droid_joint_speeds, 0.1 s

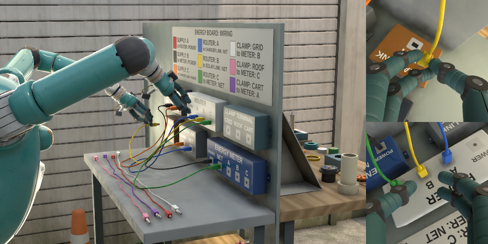R joints 132 52 -90 103 70 -64 20, 610 -1 241, 70 19 -68, 16 89 42, 27, tips 0 -22 146, 12 22 147, -12 21 146. L joints 123 99 -114 106 84 -28 -28, 605 392 118, 69 -16 -71, -22 88 -41, 0, tips 0 11 145, 12 -14 147, -12 5 142. Torso joints 424. Base. Camera 27 -1535 510, 34 92 -19, 94 -35 -1

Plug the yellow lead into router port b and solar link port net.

[0.00, 0.00, 0.00, 0.00, 0.00, 0.00, 0.00, 0.79, 0.000, 0.000, 0.000, 0.000, 0.000, 0.000, 0.000, 0.000, 0.000, -0.23, -0.24, -0.03, -0.05, -0.36, 0.29, 0.28, 1.00, 0.000, 0.000, 0.000, 0.000, 0.000, 0.000, 0.000, 0.000, 0.000, 0.000, 0.000, 0.000, 0.00]
